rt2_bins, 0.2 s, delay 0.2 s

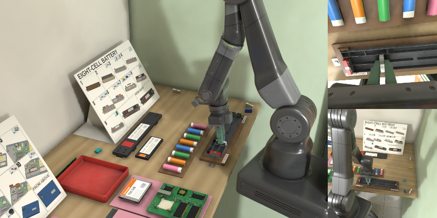R 319 -23 39, -13 -4 -99, 28 -96 0, 9. Base. Camera -291 1043 842, 56 -67 -49, -77 -64 -1

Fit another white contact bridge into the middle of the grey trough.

0 128 128 131 128 128 128 199 128 128 128
